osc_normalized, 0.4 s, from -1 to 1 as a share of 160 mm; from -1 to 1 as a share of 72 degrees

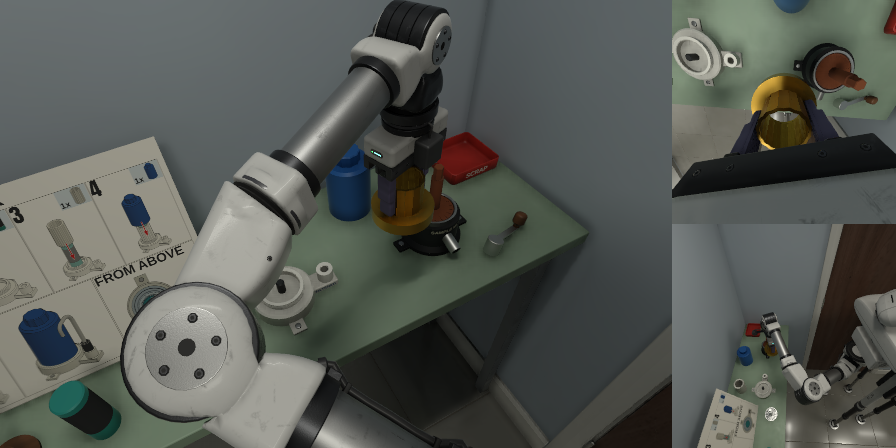R 667 -158 183, 1 0 -100, 15 -99 1, 57. Camera 349 152 601, 58 -35 -73, -58 -81 -7

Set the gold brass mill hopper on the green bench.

[-0.039, 0.172, -0.509, 0.005, -0.004, -0.273, 0.14]
